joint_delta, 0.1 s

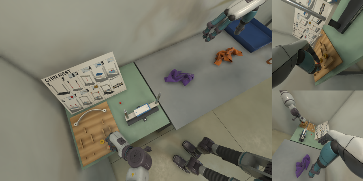R joints 86 82 -46 126 106 -72 -9, 514 -307 435, 0 0 -100, 59 81 0, 119, tips 21 -14 152, 30 130 154, 6 130 155. L joints 76 69 -91 122 3 -67 53, 621 381 65, 25 53 -81, -95 30 -9, 1, tips 21 -40 153, 25 -68 155, 9 -54 85. Torso joints 505. Base. Camera 501 276 837, 28 -29 -91, -75 -66 -2

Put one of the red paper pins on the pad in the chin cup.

Rt500500500i500500500m500500500 L507511504552506510453499t500496499i501505498m500500500 B500500500
